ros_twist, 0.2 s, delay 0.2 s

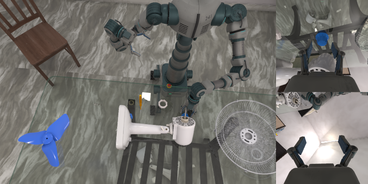R 280 -284 406, 49 86 -16, -75 51 42, 96. L 518 -7 45, 32 -12 -94, 38 92 1, 60. Base. Camera 938 -279 1204, -44 -4 -90, -4 100 -2

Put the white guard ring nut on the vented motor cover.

right_twist: {linear: {x: 0.000, y: 0.000, z: 0.000}, angular: {x: 0.00, y: 0.00, z: 0.00}}
right_gripper: {position: 0.096}
left_twist: {linear: {x: 0.001, y: -0.003, z: -0.017}, angular: {x: 0.00, y: 0.00, z: 0.00}}
left_gripper: {position: 0.060}
cmd_vel: {linear: {x: 0.000, y: 0.000}, angular: {z: 0.00}}
